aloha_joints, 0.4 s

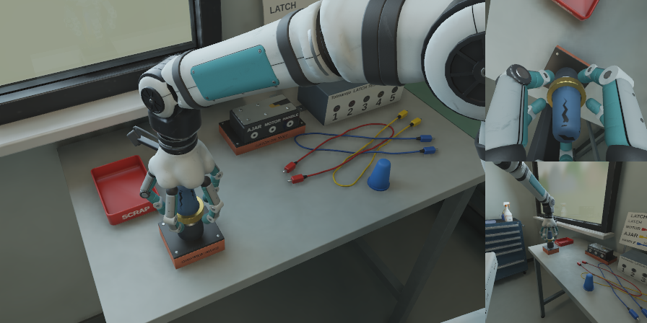R joints -38 25 96 0 59 143, 492 341 106, -1 0 -100, -26 -97 0, 67, tips 0 -41 146, 39 -13 146, 24 34 146, -24 34 146, -40 -13 146. Torso joints 625. Base. Camera -30 404 702, 69 -22 -69, -31 -95 0
[-0.665, 0.435, 1.682, 0.006, 1.030, 2.493, 0.42, 0.000, -0.041, 0.146, 0.039, -0.013, 0.146, 0.024, 0.034, 0.146, -0.024, 0.034, 0.146, -0.040, -0.013, 0.146, 0.625, 0.000, 0.000, 0.000]

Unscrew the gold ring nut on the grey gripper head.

[-0.666, 0.436, 1.681, 0.005, 1.031, 2.476, 0.26, 0.000, -0.033, 0.145, 0.028, -0.009, 0.144, 0.017, 0.024, 0.145, -0.018, 0.024, 0.144, -0.029, -0.009, 0.144, 0.625, 0.000, 0.000, 0.000]
